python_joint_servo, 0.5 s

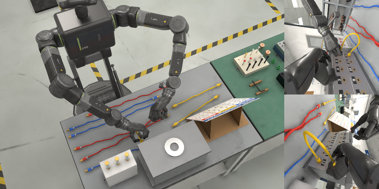R joints 100 4 -135 66 10 -1 53, 648 57 128, 71 1 -71, -2 100 0, 8, tips 18 30 106, 18 63 108, 6 43 71, -10 42 60, -22 40 56. L joints 106 46 -129 88 25 15 23, 610 174 199, 71 -17 -68, -1 97 -26, 12, tips 17 -28 106, 18 -66 107, 7 -43 75, -10 -40 66, -21 -39 59. Torso joints 342. Base. Camera 1213 -183 1745, -45 19 -87, 41 91 -1
right.servo_j([1.744, 0.067, -2.357, 1.154, 0.175, -0.012, 0.918])
right.gripper.move(0.008)
right.move_thumb(0.018, 0.030, 0.106)
right.move_index(0.018, 0.063, 0.108)
right.move_middle(0.006, 0.043, 0.071)
right.move_ring(-0.010, 0.042, 0.060)
right.move_little(-0.022, 0.040, 0.056)
left.servo_j([1.845, 0.810, -2.254, 1.537, 0.436, 0.268, 0.396])
left.gripper.move(0.012)
left.move_thumb(0.017, -0.028, 0.106)
left.move_index(0.018, -0.066, 0.107)
left.move_middle(0.007, -0.043, 0.075)
left.move_ring(-0.010, -0.040, 0.066)
left.move_little(-0.021, -0.039, 0.059)
torso.move(0.342)
base.move(0.000, 0.000, 0.000)

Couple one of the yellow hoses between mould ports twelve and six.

right.servo_j([1.739, 0.070, -2.348, 1.160, 0.174, -0.028, 0.917])
right.gripper.move(0.000)
right.move_thumb(0.018, 0.035, 0.106)
right.move_index(0.018, 0.055, 0.108)
right.move_middle(0.006, 0.043, 0.073)
right.move_ring(-0.010, 0.041, 0.066)
right.move_little(-0.021, 0.039, 0.060)
left.move_thumb(0.017, -0.027, 0.106)
left.move_little(-0.021, -0.039, 0.058)
